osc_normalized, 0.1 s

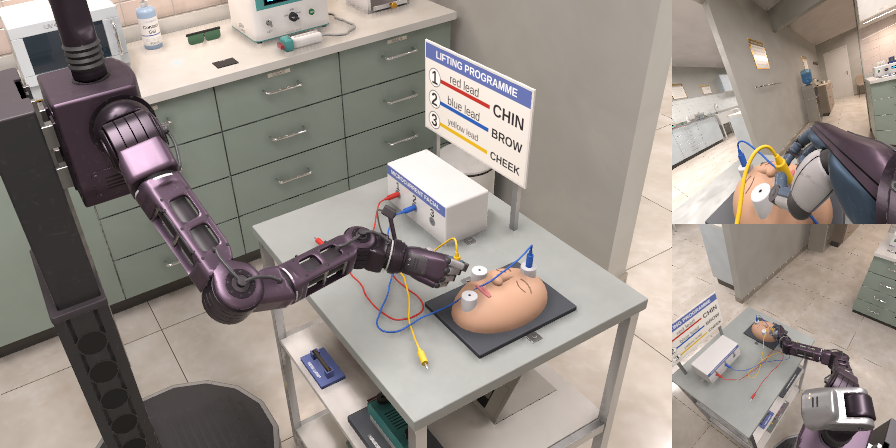R 550 -455 120, 87 2 -48, 12 -98 18, 3, tips 15 28 90, 15 48 91, 6 38 52, -9 36 46, -18 35 42. Base. Camera -94 -1254 938, 36 74 -57, 87 -48 -8

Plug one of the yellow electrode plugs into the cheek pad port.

[0.023, 0.009, -0.018, 0.073, 0.026, -0.048, 1.00, 0.000, 0.000, 0.000, 0.000, 0.000, 0.000, 0.000, 0.000, 0.000, 0.000, 0.000, 0.000, 0.000, 0.000, 0.000, 0.000, 0.000, 0.000]
